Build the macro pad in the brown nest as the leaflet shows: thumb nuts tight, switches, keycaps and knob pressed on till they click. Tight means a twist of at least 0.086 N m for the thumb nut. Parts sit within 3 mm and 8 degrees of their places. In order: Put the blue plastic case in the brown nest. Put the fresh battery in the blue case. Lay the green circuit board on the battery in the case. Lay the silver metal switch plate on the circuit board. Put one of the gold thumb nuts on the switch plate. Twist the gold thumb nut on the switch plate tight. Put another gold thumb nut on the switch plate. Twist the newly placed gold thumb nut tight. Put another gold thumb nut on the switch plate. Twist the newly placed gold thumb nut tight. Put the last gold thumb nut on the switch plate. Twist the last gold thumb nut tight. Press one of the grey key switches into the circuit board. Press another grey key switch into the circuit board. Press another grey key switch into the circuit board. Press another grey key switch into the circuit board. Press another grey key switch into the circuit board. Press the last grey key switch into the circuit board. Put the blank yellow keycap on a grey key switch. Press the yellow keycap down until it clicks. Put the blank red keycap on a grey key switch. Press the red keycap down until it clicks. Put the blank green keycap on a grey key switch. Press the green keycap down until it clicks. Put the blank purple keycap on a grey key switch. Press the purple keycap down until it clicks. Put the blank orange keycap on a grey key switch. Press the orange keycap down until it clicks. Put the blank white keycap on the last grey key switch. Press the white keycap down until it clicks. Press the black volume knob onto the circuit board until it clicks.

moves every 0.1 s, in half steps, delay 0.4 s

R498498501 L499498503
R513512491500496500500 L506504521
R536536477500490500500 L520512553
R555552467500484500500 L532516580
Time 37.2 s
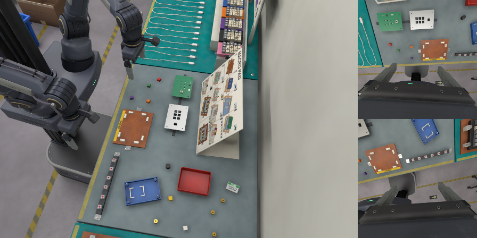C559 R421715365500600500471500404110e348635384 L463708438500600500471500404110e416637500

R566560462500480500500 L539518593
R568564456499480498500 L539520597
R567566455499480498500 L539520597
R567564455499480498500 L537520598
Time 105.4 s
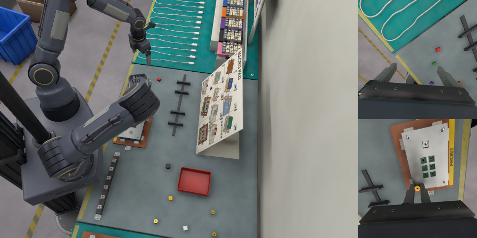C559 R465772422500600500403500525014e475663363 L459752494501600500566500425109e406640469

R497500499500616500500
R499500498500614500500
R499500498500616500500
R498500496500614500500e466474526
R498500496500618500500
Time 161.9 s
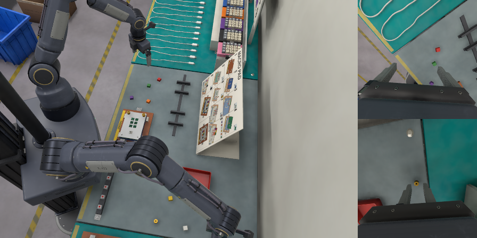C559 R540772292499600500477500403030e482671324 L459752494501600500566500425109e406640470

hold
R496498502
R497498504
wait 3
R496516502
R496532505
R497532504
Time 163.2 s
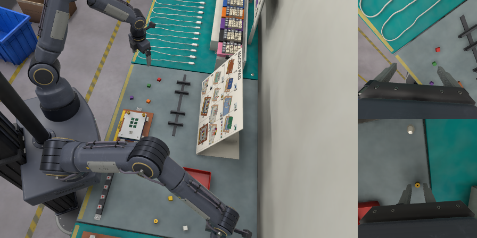C559 R540777293499600500477500403030e483673324 L459752494501600500566500425109e406640470

hold
R498496501500500500470
hold
hold
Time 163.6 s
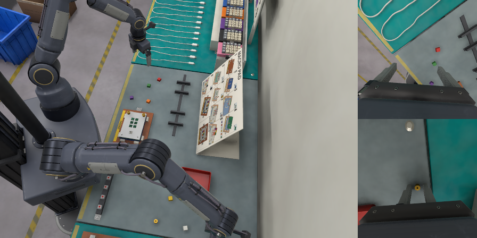C559 R540780292499600500477500403030e484675324 L459752494501600500566500425109e406640470

hold
hold
hold
hold
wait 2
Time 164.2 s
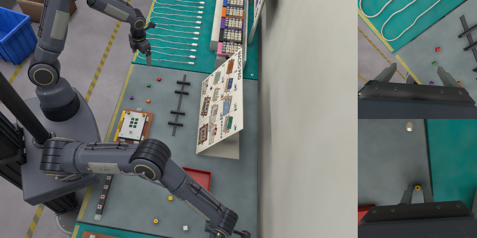C559 R540780293499600500477500403018e484675324 L459752494501600500566500425109e406640470

hold
R498462501
R496426502502498499500
R487414514502484499500
R474424529500464500500
R457452556500432500500
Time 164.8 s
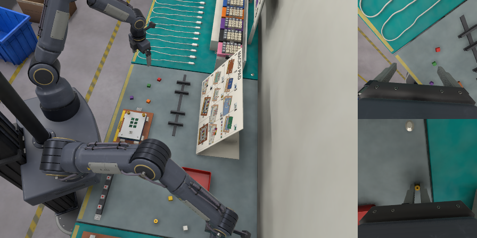C559 R540780293499600500477500403013e484675324 L459752494501600500566500425109e406640470

R439482574500406500500
R432496582500394500500e456444516
R429498586500390500500
R433498584498392501500
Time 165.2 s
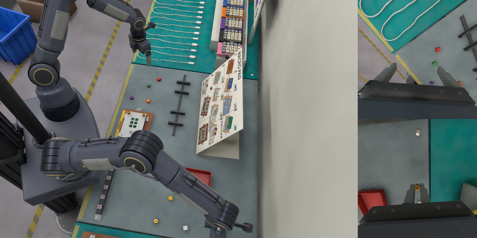C559 R538764296500600500490500401013e478663325 L459752493500600500566500425109e406640470

R433498584500392500500
R434498581501394502500
R430498583501390502500
R431498585500390500500
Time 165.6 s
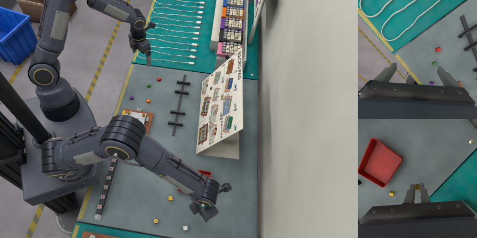C559 R524762313500600500561500421013e468650328 L459752494500600500566500425109e406640469

R433498584500392500500
R433498584500394500500
R431500585500390500500
R432500582500392500500
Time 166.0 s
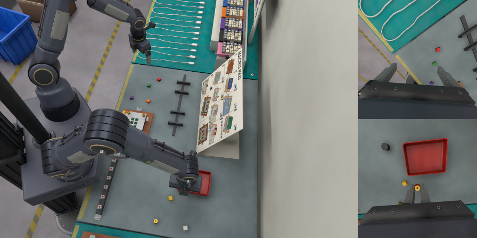C559 R510762331500600500600500491013e460642327 L459752494500600500566500425109e406640470

R432498582501394502500e495494521
R432498582501394502500
R431500585501390502500
R432500582500392500500
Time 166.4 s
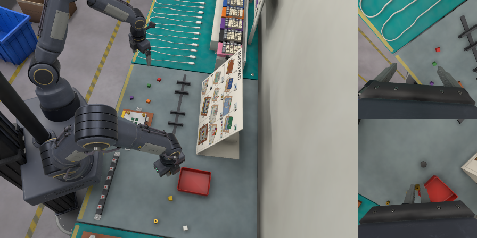C559 R495761349500600499574500568013e455639328 L459752494500600500566500425109e406640470

R430498583500392500500
R430498583501392502500
R436500580503396501500
R444508567503412501500
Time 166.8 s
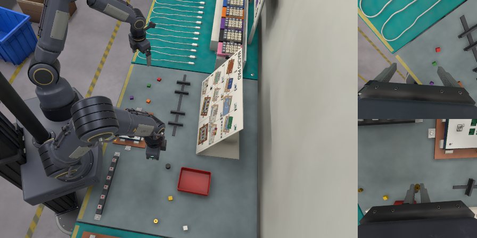C559 R481762368500600499501501600013e454638333 L459752494501600500566500425109e406640470

R455516552501430502500
R473518532500460500500
R489516510500486500500
R497510499
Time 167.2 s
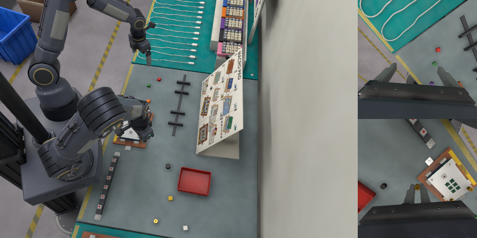C559 R466761386501600500428501569013e457639340 L459752494501600500566500425109e406640470

hold
hold
hold
hold
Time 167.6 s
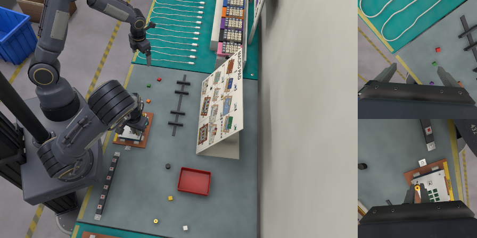C559 R460765393500600500409500540013e461643348 L459752494501600500566500425109e406640469

hold
R499500498
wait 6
R499514498
R498526496e508510525
R498526496
R499518498
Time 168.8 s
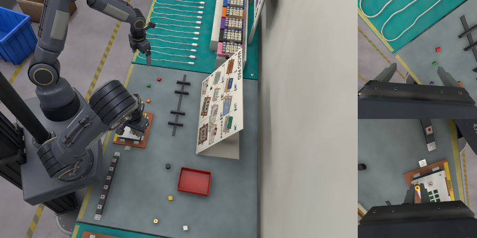C559 R460766393500600500409500541013e461643348 L459752494501600500566500425109e406640470

hold
R499502498502500499500
hold
hold
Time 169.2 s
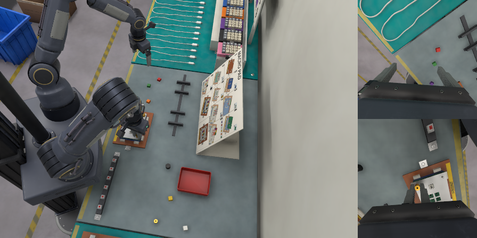C559 R460770393500600500409500541013e463645352 L459752494501600500566500425109e406640470

R499500498500550500500
R499500498500600500500
R499500498500620500500
R498500496500618500500e469486536
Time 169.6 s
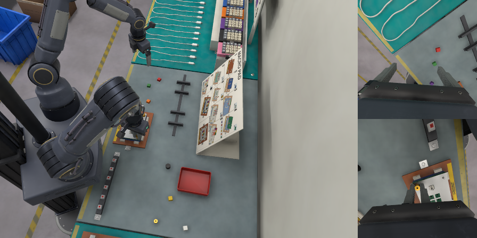C559 R460771393500600500409500541013e463645353 L459752494501600500566500425109e406640470

R498500496500620500500
R498500496500618500500
R498500496500618500500
R498500496500618500500
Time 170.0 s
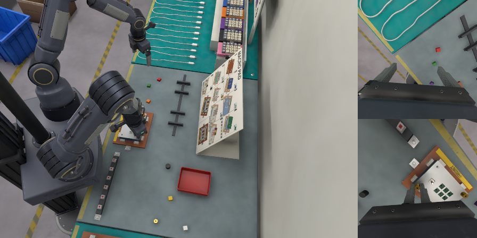C559 R460771393500600500446500584013e459643357 L459752494501600500566500425109e406640470

R498500496498618501500
R498500496498618501500e465496536
R498500496500616500500
R498500496500620500500
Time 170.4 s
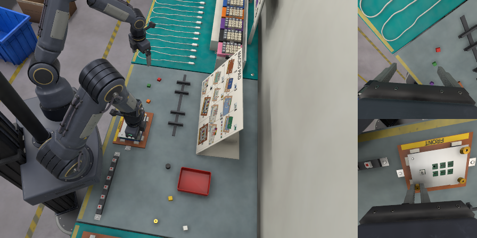C559 R460771393500600500533500594013e452640364 L459752494501600500566500425109e406640470

R498500496498620501500
R498500496498616501500
R498500496500618500500
R498500496500618500500
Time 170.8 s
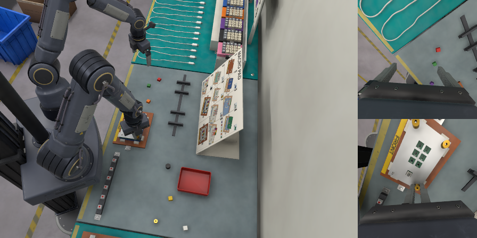C559 R460771393500600500594500534013e445639370 L459752494501600500566500425109e406640470

R498500496498620501500
R498500496498620501500
R498500496500618500500
R498500496500616500500e462514540
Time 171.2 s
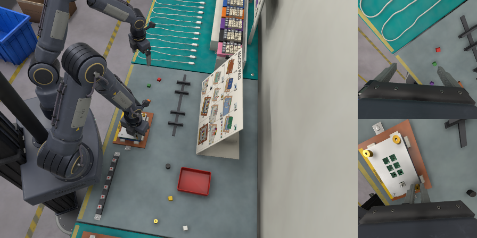C559 R460771393500600500585500447013e439639377 L459752494501600500566500425109e406640470

R498500496500618500500
R498500496500618500500
R498502496500618500500
R498502496500618500500
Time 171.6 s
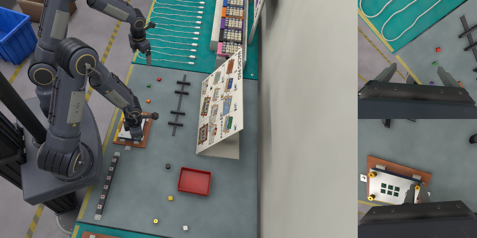C559 R460771393500600500511500401013e432640383 L459752494501600500566500425109e406640470

R498500496498618501500
R498500496498618501500e450536548
R498502496497618499500
R498502496499608498510
